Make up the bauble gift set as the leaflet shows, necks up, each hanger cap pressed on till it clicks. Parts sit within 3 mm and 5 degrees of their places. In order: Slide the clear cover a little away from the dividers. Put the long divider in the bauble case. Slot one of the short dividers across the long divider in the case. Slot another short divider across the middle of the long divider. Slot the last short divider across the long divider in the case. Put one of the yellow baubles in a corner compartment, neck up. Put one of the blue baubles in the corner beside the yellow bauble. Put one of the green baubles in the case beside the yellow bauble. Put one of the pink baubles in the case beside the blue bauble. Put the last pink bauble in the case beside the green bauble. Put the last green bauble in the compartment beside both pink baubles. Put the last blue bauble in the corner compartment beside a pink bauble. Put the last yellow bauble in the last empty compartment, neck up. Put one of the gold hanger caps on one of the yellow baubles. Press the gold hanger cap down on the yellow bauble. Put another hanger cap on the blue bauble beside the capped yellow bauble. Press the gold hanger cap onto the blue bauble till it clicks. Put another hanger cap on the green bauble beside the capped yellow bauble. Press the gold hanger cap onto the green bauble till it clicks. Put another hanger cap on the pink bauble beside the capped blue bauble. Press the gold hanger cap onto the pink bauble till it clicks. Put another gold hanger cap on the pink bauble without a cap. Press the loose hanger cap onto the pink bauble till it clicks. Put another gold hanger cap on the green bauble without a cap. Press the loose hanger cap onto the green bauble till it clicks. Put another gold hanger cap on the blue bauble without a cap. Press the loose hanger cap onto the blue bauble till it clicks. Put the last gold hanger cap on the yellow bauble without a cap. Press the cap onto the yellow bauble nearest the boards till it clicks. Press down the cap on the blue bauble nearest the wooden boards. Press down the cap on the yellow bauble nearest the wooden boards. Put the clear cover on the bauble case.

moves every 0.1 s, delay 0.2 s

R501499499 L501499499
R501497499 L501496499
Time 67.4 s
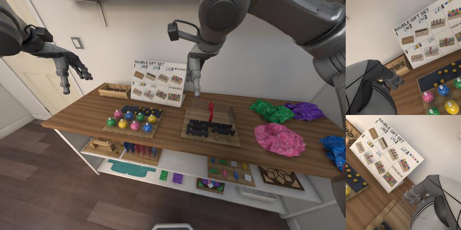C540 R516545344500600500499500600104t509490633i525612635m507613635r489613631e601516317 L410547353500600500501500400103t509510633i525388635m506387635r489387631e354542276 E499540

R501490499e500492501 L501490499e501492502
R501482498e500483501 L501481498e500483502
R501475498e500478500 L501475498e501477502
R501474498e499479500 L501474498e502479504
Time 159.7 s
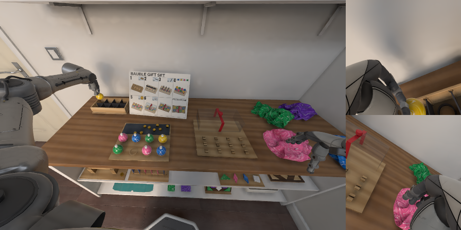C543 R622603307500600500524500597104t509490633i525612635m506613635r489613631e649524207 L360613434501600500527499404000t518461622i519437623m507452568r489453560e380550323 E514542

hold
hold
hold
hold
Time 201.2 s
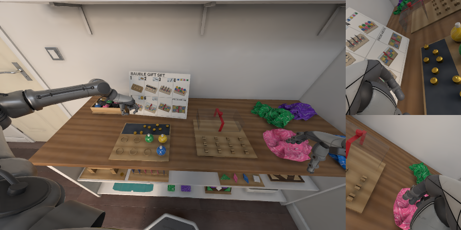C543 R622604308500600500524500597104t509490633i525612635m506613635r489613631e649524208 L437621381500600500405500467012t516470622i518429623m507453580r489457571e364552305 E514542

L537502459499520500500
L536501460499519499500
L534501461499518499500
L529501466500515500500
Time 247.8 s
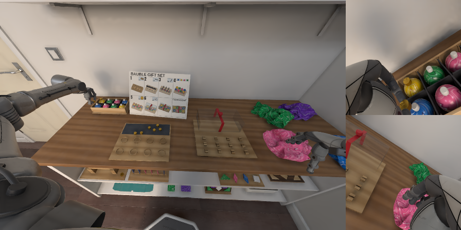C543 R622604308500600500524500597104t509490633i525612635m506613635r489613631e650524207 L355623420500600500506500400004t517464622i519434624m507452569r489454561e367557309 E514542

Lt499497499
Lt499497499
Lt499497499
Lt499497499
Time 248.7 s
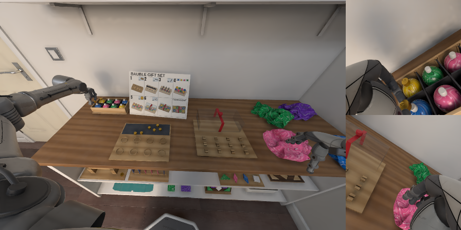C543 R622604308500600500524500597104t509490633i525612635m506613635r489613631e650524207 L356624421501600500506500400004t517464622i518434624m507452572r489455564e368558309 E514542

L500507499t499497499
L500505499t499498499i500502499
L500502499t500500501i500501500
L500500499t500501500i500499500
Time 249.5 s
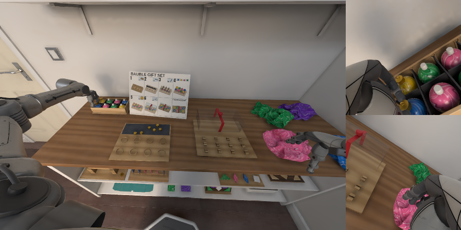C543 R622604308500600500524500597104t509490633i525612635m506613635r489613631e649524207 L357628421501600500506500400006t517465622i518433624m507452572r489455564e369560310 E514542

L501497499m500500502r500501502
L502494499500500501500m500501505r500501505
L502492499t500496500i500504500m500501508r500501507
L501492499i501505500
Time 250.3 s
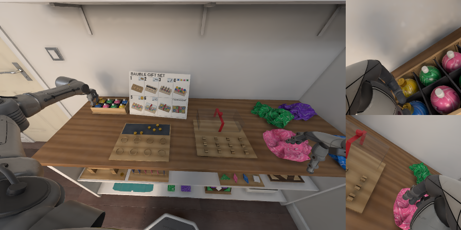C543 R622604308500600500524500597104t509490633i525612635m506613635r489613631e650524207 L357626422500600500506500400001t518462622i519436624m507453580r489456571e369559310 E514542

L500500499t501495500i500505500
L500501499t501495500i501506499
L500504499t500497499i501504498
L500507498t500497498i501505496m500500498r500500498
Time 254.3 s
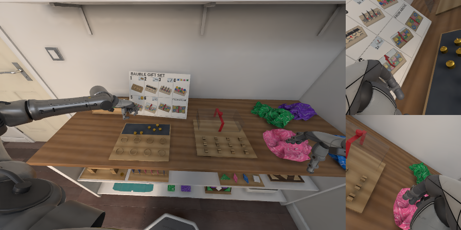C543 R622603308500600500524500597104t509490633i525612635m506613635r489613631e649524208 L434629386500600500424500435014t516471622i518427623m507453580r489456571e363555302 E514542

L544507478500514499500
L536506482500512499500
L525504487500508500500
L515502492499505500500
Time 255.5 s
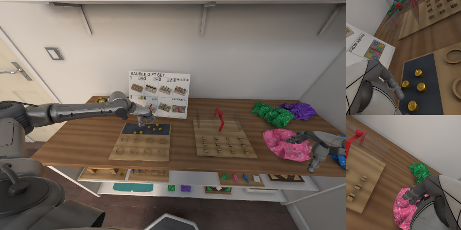C543 R622603308500600500524500597104t509490633i525612635m506613635r489613631e649524207 L459634374500600500409500458014t516471622i518427623m507453580r489456571e369563311 E514542

L501514498
L500509499t501495500i501505500
Lt501496500i501505500
Lt501496500
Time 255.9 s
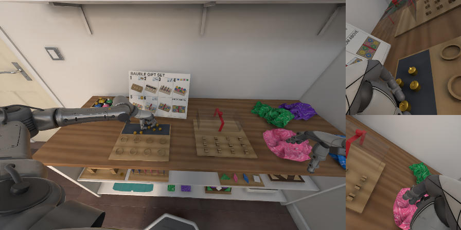C543 R621603308500600500524500597104t509490633i525612635m506613635r489613631e649524207 L460640373500600500409500458008t517467622i518431623m507453580r489456571e370567311 E514542

Lt501496500i500504500
L498499498t500498499i500501499
L498493498500499500500t500496498i500504498m500500498r500500498
L497485501500497500500t500493497i501507496m500500496r500500497
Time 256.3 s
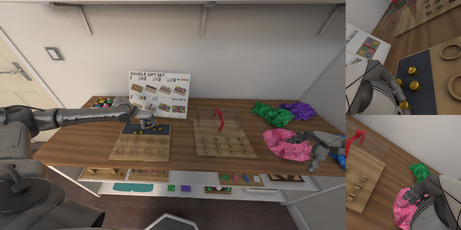C543 R621603308500600500524500597104t509490633i525612635m506613635r489613631e649524207 L461640374500600500409500458004t517464622i519434624m507453580r489456571e370567312 E514542

L488480508501492500500t500494498i501507497r500500497
L476480515500487500500t500494499m500500497r500500497
L465482522500483500500t500494499m500500497r500500497
L460485526500482500500t500494498m500500497r500500497
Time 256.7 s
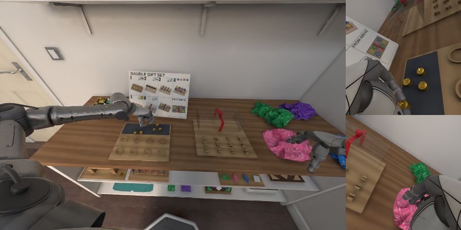C543 R621603308500600500524500597104t509490633i525612635m506613635r489613631e649524207 L457634376500600500413500451003t517463621i519434623m507453576r489456568e369564310 E514542

L457489528500482500500t500493498i501507498m500500497r500499497
L456490529500482500500t500493498m500500497r500499497
L456491529500482500500
L456491529501483501500t500493498m500500497r500499497
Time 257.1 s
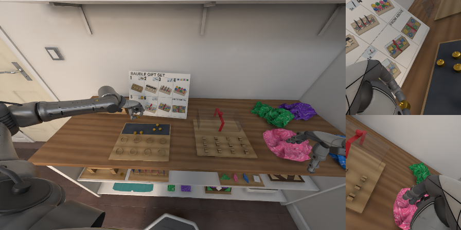C543 R622603308500600500524500597104t509490633i525612635m506613635r489613631e649524207 L439628388501600500429500429003t517463622i519435623m507453573r489456564e365559306 E514542

L457491528501483501500e500494500
L457491528501482501500
L456491529501482501500t500493498m500499498r500499499
L456491529500482501500t500493498
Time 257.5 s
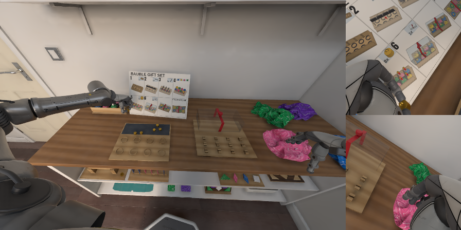C543 R622604308500600500524500597104t509490633i525612635m506613635r489613631e649525207 L421625400501600500450500413003t517463622i518435623m507453569r489454561e364557304 E514542

L457490529500483501500t500493498m500499499
L458491528501483500500t500493498
L457491528501482501500t500493498
L457491529501482501500t500493498
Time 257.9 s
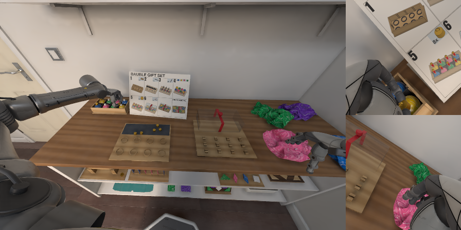C543 R622604308500600500524500597104t509490633i525612635m506613635r489613631e650525208 L402621413501600499474500403004t517463622i518435623m507452568r489454560e365557306 E514542

L458492529501482501500t500493498
L458495528501481501500t500493498
L463500525500482502500t500493498e522507524
L470506520500483502500t499493498
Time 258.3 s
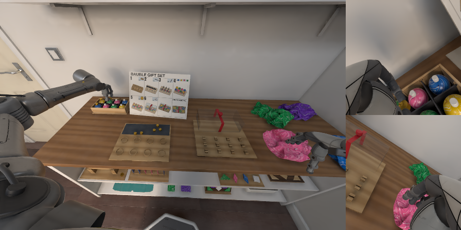C543 R622604308500600500524500597104t509490633i525612635m506613635r489613631e650525207 L383618426502600500502500400004t517463622i518435623m507452568r489454560e370559312 E514542

L482509513501487502500t499493498
L492511506501491501500t499493498
L498508501t499493498
Lt499493498
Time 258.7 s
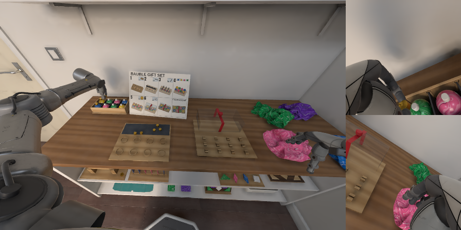C543 R622604307500600500524500597104t509490633i525612635m506613635r489613631e649524207 L372621433501600500523499403004t517463622i518435623m507452568r489454560e378562320 E514542

Lt499493498
L501499499501500501500t499493498
Lt499493498
Lt499493498
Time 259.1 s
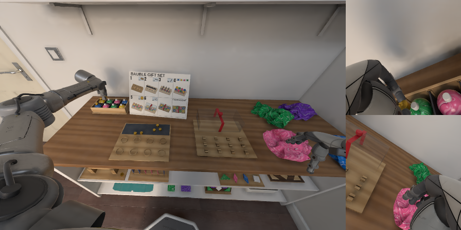C543 R622604307500600500524500597104t509490633i525612635m506613635r489613631e649524207 L371623434500600500526500403004t517463622i518435623m507452568r489454560e378564320 E514542

L500499499t499493498
L503503502t499493498
L506506505501500500500t499493498
L505507504t499493498
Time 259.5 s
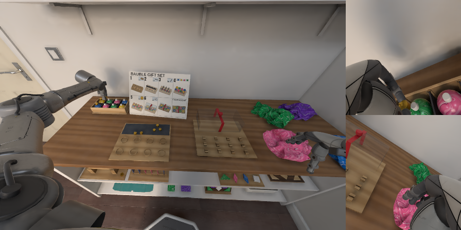C543 R622604307500600500524500597104t509490633i525612635m506613635r489613631e649524207 L371623434500600501526501403004t517463622i518435623m507452568r489454560e378564320 E514542

L501507500t499493498
L500507498t499493498
L501507499t499495498i501505498
L501504499t500498499i500502499
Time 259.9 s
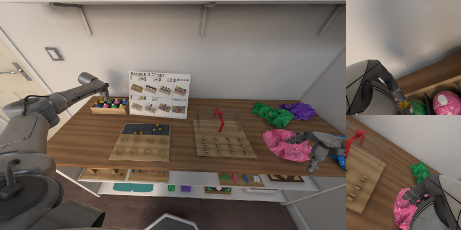C543 R621604307500600500524500597104t509490633i525612635m506613635r489613631e649524207 L373627436500600501526501403004t517463622i518435623m507452568r489454560e380566322 E514542

L501501499t500501500i500499500
L500499499
Lt500501500i500499500
Lt500501500i500499500
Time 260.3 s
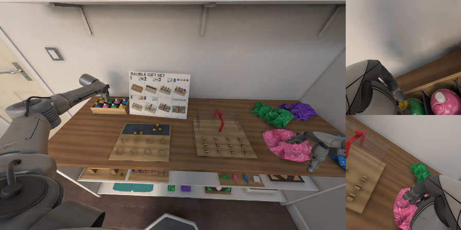C543 R622604307500600500524500597104t509490633i525612635m506613635r489613631e649524207 L373629436500600501526501403005t517464622i518433623m507452568r489454560e381567322 E514542

Lt500502500i500498500
Lt500502500
Lt500502500m500500502r500501502
L500495499m500501506r500502505
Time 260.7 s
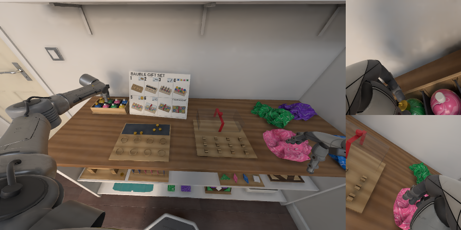C543 R622604307500600500524500597104t509490633i525612635m506613635r489613631e649524207 L373629436500600501526501403008t517466622i518432623m507452568r489454560e381567322 E514542

L500492499499500500500t500498500i500501500m500501512r500503511
L500491499t501495500i500505500
L500492499
L500495499t501495500i501505500
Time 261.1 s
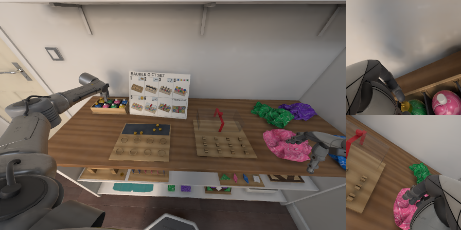C543 R622604307500600500524500597104t509490633i525612635m506613635r489613631e649524207 L373626436500600500526500403006t517466622i518432624m507453578r489457570e381566322 E514542

Lt501495500i501505500
Lt501495500i501505500
Lt501495500i500505500
L500500499t501495500i500505500
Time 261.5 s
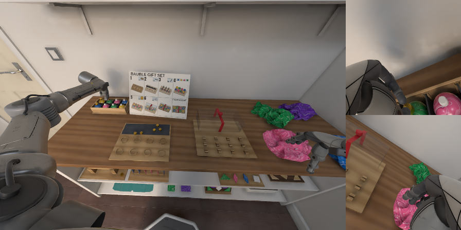C543 R622604307500600500524500597104t509490633i525612635m506613635r489613631e649524207 L373625436500600500526500403000t518460622i519438624m507453580r489457571e381566322 E514542

L500502499t500500501i500505500
L500505498t500498499i500503498
L500507498t500496498i501505497m500500498r500500498
L500509498t500495498i501504497m500500497r500500497
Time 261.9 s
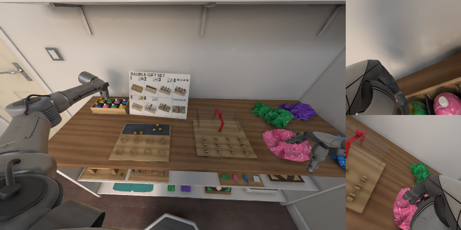C543 R621604307500600500524500597104t509490633i525612635m506613635r489613631e649524207 L373625436500600501526501403000t518457623i519441625m507453580r489457571e381566323 E514542

L500510499m500500496r500500497
Lt500496499m500500497r500499497
hold
hold
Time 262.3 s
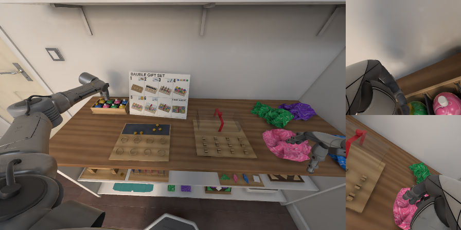C542 R621604308500600500524500597104t509490633i525612635m506613635r489613631e649525208 L373626437500600501526501403000t519457621i519440623m507453576r489456567e382567324 E514542

L500505498
L500501498t500497500i500503499m500500499
L499500498t500499500i500501500
Lt500501500i500499500m500500501
L500500498m500500501
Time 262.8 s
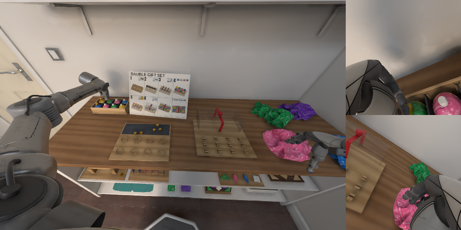C543 R622604308500600500524500597104t509490633i525612635m506613635r489613631e649525207 L373626436500600501526501403000t519456622i519441623m507453575r489456567e382566323 E514542

Lt500502500i500498500
L500499498t500502500i500498500
L500497498t499504500i499495501
L500490498500501500500t499508500i499491501m500500501r500500501
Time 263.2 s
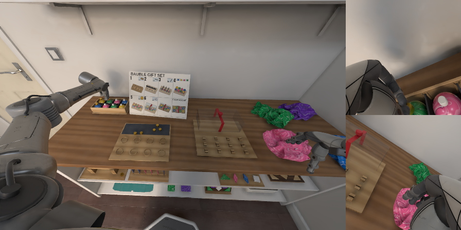C543 R622604307500600500524500597104t509490633i525612635m506613635r489613631e649524207 L373626436500600500526500403000t518458621i520440622m507453576r489456567e382566323 E514542

L502482497500503500500t498511501i498489501m500500502r500501503
L511478488500509500500
L522479478500515500500m500500503r500501503e478483482
L531488468500518500500t500503500r500500502e474485475
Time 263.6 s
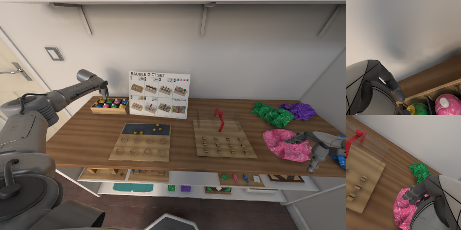C543 R622604307500600500524500597104t509490633i525612635m506613635r489613631e649524207 L374621435500600500522500402009t517467622i518430624m507453577r489456569e380564322 E514542

L537496463500518499500e476488475
L539503461499517499500e480490476
L540506461499517499500e484491480
L540508461499517499500
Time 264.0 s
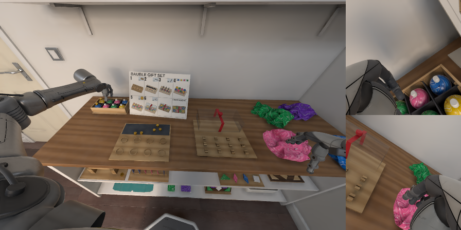C543 R622604307500600500524500597104t509490633i525612635m506613635r489613631e649525207 L387618422499600501497501400015t516471622i517427624m507453579r489457571e369558311 E514542

L540508462499516498500
L540508462499516498500
L541508463499517499500
L544508466499517499500
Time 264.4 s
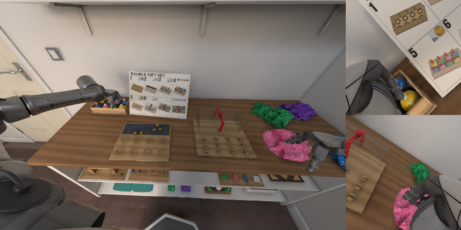C543 R622604308500600500524500597104t509490633i525612635m506613635r489613631e649524207 L405621406499600501473501404015t516471622i517427624m507453580r489457571e363554302 E514542

L546509469499517499500
L548509473499517499500
L550509477499517499500
L551510481500517499500e510513515
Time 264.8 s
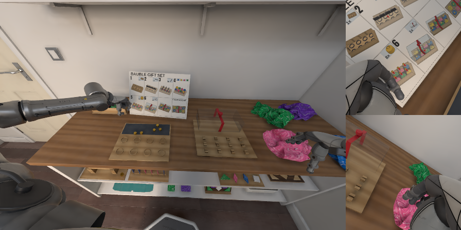C543 R622604308500600500524500597104t509490633i525612635m506613635r489613631e649525208 L423625392499600501450500413015t516471622i517427624m507453580r489457571e361554299 E514542

L552510483500516499500
L552509485500516500500
L552509487500516500500
L550509488500515499500
